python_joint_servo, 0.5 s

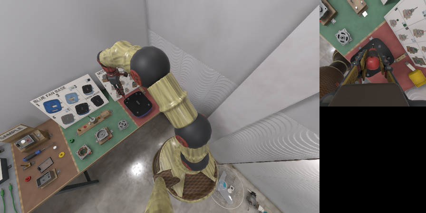R joints -26 21 23 75 0 60 -50, 618 286 1053, 0 0 -100, 97 -24 0, 30. Torso joints 230. Camera 42 174 1704, 47 -16 -87, -32 -95 0
arm.servo_j([-0.453, 0.365, 0.409, 1.310, -0.003, 1.050, -0.869])
arm.gripper.move(0.030)
torso.move(0.230)

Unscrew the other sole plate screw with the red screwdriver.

arm.servo_j([-0.456, 0.370, 0.407, 1.305, 0.006, 1.054, 0.352])
arm.gripper.move(0.001)
